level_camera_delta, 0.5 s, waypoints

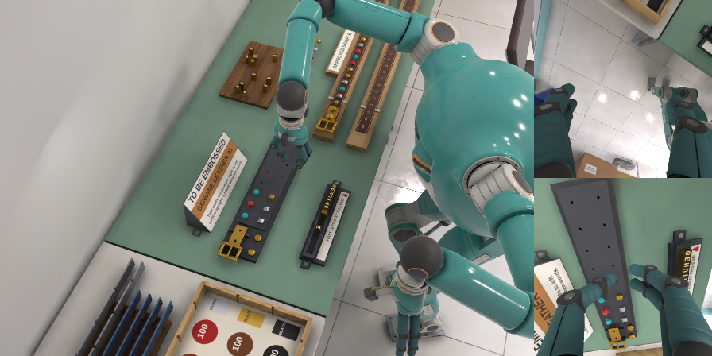R 62 1302 1030, 2 100 -2, 89 -3 -45, 18, tips 0 -18 146, 12 17 146, -12 17 147. L 258 1159 523, 0 100 0, -9 0 100, 126, tips 0 75 145, 12 -74 147, -12 -74 147. Base. Camera 1394, 0 80 60, 100 0 0

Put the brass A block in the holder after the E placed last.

R447501631501561501499t500500500i500499500m500500500 L500500500500500500500 B500500500
